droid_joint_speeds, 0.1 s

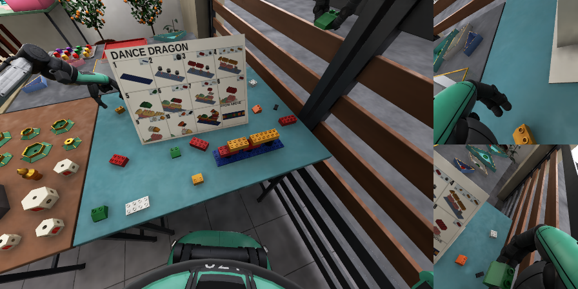R joints 112 55 -66 99 86 -88 25, 547 -200 1131, 0 0 -100, 94 34 0, 26, tips 15 25 124, 24 66 125, 6 66 125, -10 43 56, -22 42 51. L joints 74 56 -51 51 96 -67 -50, 633 462 841, 0 -1 -100, -82 57 0, 60, tips 15 -9 124, 24 -84 126, 7 -84 125, -10 -40 66, -21 -39 59. Torso joints 190. Base. Head 3 44. Camera 165 5 1224, 57 4 -82, 5 -100 -1

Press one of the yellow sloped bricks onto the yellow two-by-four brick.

[-0.01, -0.04, -0.02, -0.05, -0.01, 0.01, -0.02, 0.89, 0.000, 0.000, 0.000, 0.000, 0.000, 0.000, 0.000, 0.000, 0.000, 0.000, 0.000, 0.000, 0.000, 0.000, 0.000, 0.04, -0.07, -0.01, -0.12, -0.01, -0.02, -0.05, 0.38, 0.000, 0.000, 0.000, 0.000, 0.000, 0.000, 0.000, 0.000, 0.000, 0.000, 0.000, 0.000, 0.000, 0.000, 0.000, 0.000, 0.000, 0.000, 0.00, 0.00, 0.00]
